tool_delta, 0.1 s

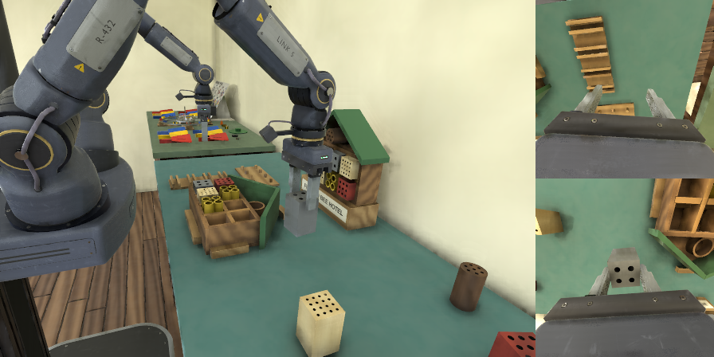R 85 262 586, 1 100 0, -49 0 87, 50. L -231 263 1145, 0 100 0, -19 0 98, 80. Base. Camera 1201, 2 35 94, 100 -4 0

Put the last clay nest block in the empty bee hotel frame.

R519555474500501504492 L500500500 B500500500
